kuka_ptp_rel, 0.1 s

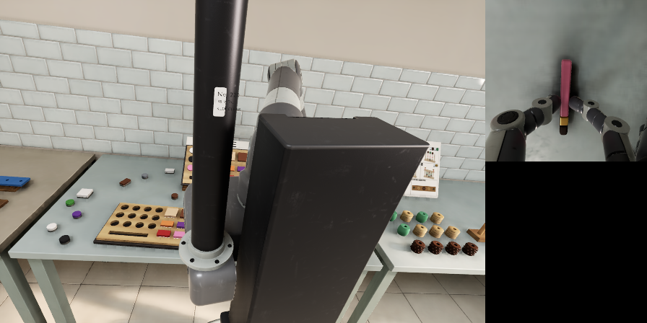R joints 20 71 -23 71 21 49 -47, 625 -369 25, 5 -2 -100, 94 -33 5, 10, tips 0 -20 176, 30 123 159, 0 14 179, -30 123 158. Torso joints 880. Base. Camera -347 206 689, 84 -27 -48, -24 -96 11

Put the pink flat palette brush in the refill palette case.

PTP_REL {A1 -0.08, A2 -0.56, A3 -0.09, A4 0.38, A5 -0.18, A6 0.23, A7 -0.07}
GRIP(0.0)
SET_index({index_x 0.0, index_y -1.2, index_z 1.2})
SET_ring({ring_x 0.0, ring_y -1.6, ring_z 1.2})
